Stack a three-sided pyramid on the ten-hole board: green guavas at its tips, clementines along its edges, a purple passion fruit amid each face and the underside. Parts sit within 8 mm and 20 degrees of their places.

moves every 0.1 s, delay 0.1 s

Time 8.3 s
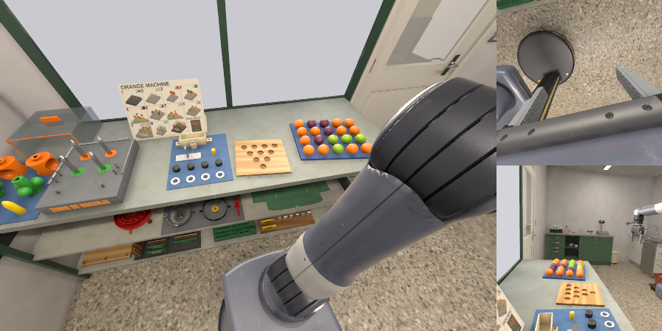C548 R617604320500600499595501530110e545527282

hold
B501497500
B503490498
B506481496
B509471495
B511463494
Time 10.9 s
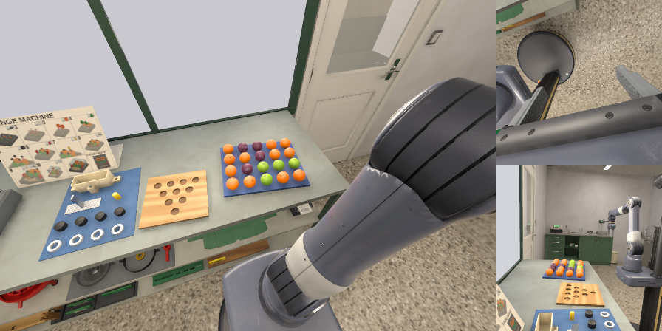C548 R618604320499600500595501530110e545527282

R494500505500499500487
R487501512500498500473
R477502522501496500500
R468504531501494501468
R462505535501494501500
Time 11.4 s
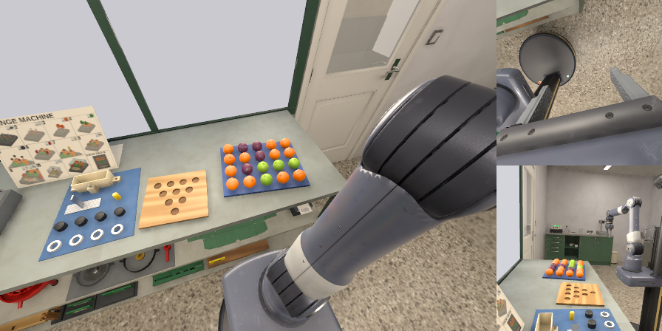C548 R610605327499600500594501534088e542527282

R459505537501494501500
R458505537502493501500
R458506535502493501500
R458506534501493501500
R457506533501493501500
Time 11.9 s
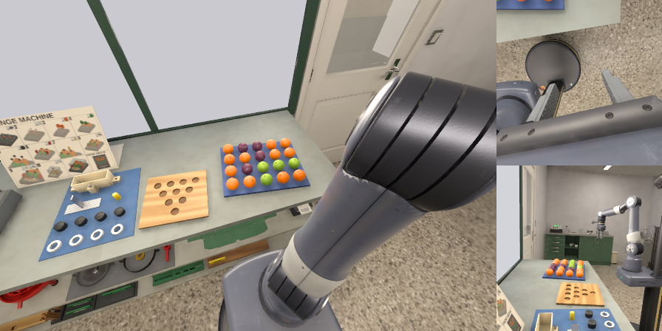C548 R588608347498600502589501546070e537526283

R456507532502494501500
R455508531502494501500
R454509528502493501500
R452510527502493501500
R452510523501494501500
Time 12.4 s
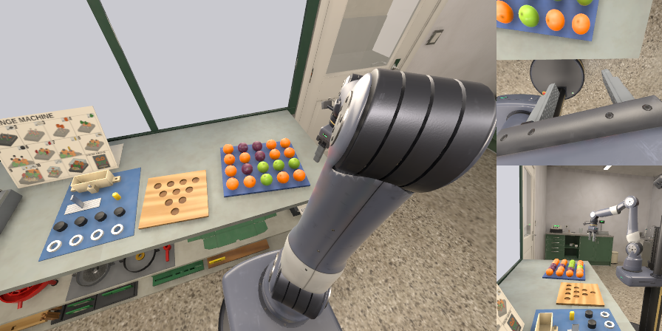C548 R563613364497600504582500557070e534527287

R450511521501494502500
R451514518501494502500
R452519516502493501500
R454526514502494501500
R460531512501495501500
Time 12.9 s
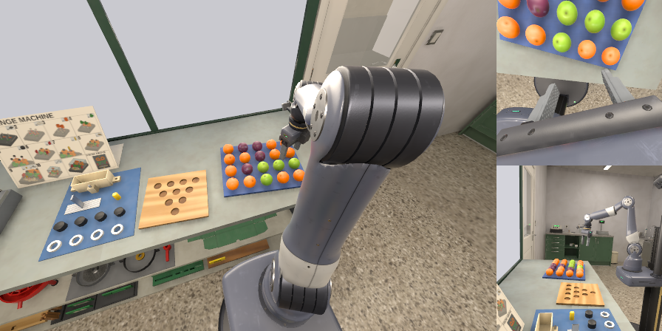C548 R536621375495600505575500567070e531528294

R467539510501495501500
R474545508501496501500
R483547505501497501500
R490545503
R495535501
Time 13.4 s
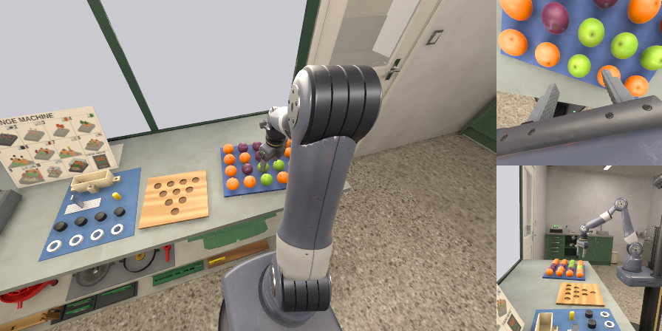C548 R521644379494600506570500572070e527532308

R499521500500499500500
R500510499
hold
hold
hold
hold
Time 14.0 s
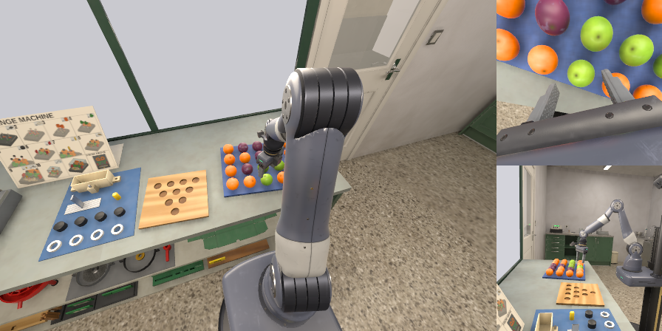C548 R520653379494600506569500573070e526536315

hold
R501499499
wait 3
R503509499501500500496
R505520498
R503530498500500500497
R501535499500500500496
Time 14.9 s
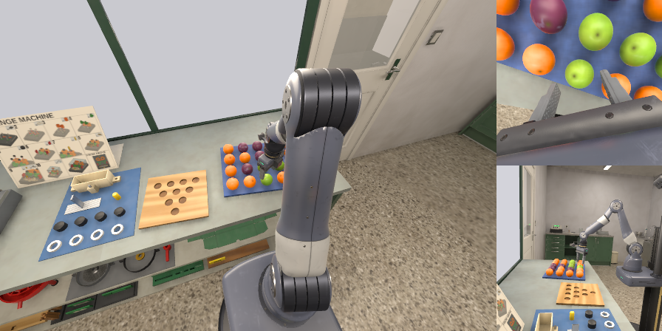C548 R522657379494600507569499573066e527537317

R500528500
R500516500500500501496
R500507500
R501502500500500500496
hold
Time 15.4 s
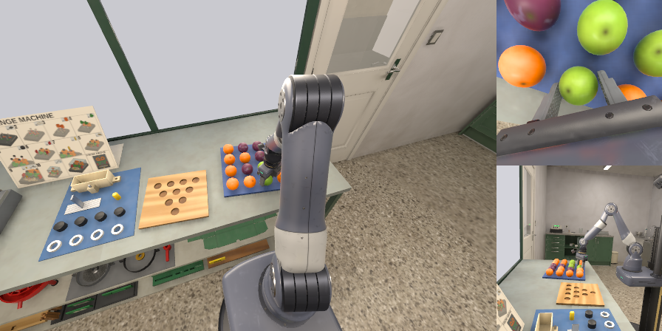C548 R521670379493600506569501573058e527542326

R501500500500500500496
hold
R500499499501500500496
R500499499
R500499499500500500506
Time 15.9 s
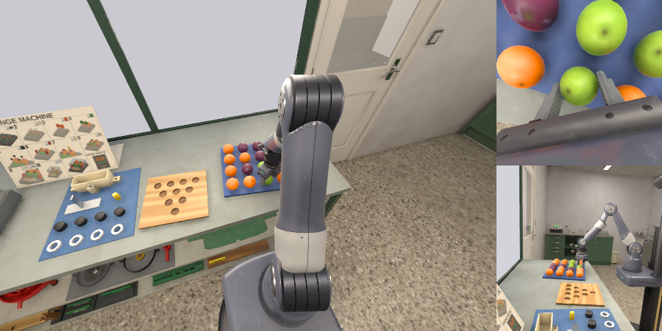C548 R522670379493600506569500573054e527542326

hold
R501498500
R501492500
R499484499500500500506
R493472499
